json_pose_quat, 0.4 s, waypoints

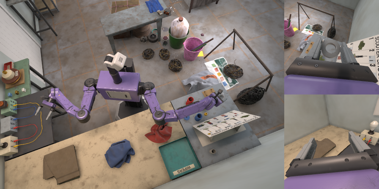R 385 -561 319, 97 -24 -10, -24 -97 4, 94. L 100 807 329, -53 67 -51, 78 62 0, 54. Base. Camera 638 352 1488, -40 -12 -91, -12 99 -8
{"right": {"position": [0.385, -0.561, 0.319], "rotation": [0.095, 0.736, -0.078, 0.666], "gripper": 0.094}, "left": {"position": [0.100, 0.807, 0.329], "rotation": [0.443, -0.379, -0.783, -0.215], "gripper": 0.054}, "base": [0.000, 0.000, 0.000]}

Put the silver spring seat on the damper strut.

{"left": {"position": [0.080, 0.762, 0.268], "rotation": [0.467, -0.276, -0.826, -0.154], "gripper": 0.042}}
